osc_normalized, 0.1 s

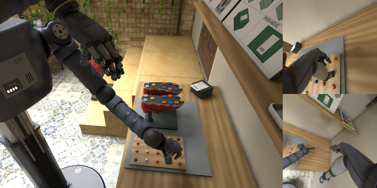R 438 54 613, 0 0 -100, 100 0 0, 96, tips 15 -12 123, 21 106 124, 4 106 125, -13 107 122, -28 104 102. L 630 233 73, 0 0 -100, -64 -77 0, 16, tips 15 -25 124, 15 -68 125, 6 -44 74, -10 -40 67, -22 -39 59. Base. Camera 718 -269 843, -35 71 -61, 89 45 0

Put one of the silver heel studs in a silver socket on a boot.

[0.000, 0.000, 0.000, 0.000, 0.000, 0.000, -1.00, 0.000, 0.000, 0.000, 0.000, 0.000, 0.000, 0.000, 0.000, 0.000, 0.000, 0.000, 0.000, 0.000, 0.000, 0.000, -0.032, 0.019, -0.056, -0.004, -0.013, 0.000, 0.66, 0.000, 0.000, 0.000, 0.000, 0.000, 0.000, 0.000, 0.000, 0.000, 0.000, 0.000, 0.000, 0.000, 0.000, 0.000, 0.000, 0.000, 0.000]
